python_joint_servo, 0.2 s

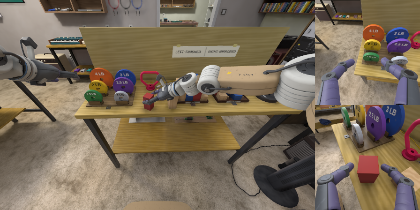R joints 106 13 -117 77 -13 8 -165, 574 44 72, 39 72 -57, 88 -47 0, 61, tips 0 -39 146, 0 38 147. L joints 150 49 -120 126 -74 -17 -98, 501 353 220, 79 14 -59, 18 -98 0, 60, tips 0 39 146, 0 -37 147. Torso joints 367. Base. Head 0 41. Camera 121 1 423, 75 0 -66, 0 -100 0
right.servo_j([1.851, 0.224, -2.041, 1.340, -0.226, 0.131, -2.879])
right.gripper.move(0.061)
right.move_thumb(0.000, -0.039, 0.146)
right.move_index(0.000, 0.038, 0.147)
left.servo_j([2.614, 0.861, -2.098, 2.202, -1.287, -0.302, -1.717])
left.gripper.move(0.060)
left.move_thumb(0.000, 0.039, 0.146)
left.move_index(0.000, -0.037, 0.147)
torso.move(0.367)
base.move(0.000, 0.000, 0.000)
head.move(-0.001, 0.720)

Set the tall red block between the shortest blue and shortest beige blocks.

right.servo_j([1.851, 0.224, -2.041, 1.339, -0.226, 0.132, -2.879])
right.gripper.move(0.048)
right.move_thumb(0.000, -0.030, 0.146)
right.move_index(0.000, 0.029, 0.147)
left.move_index(0.000, -0.038, 0.147)
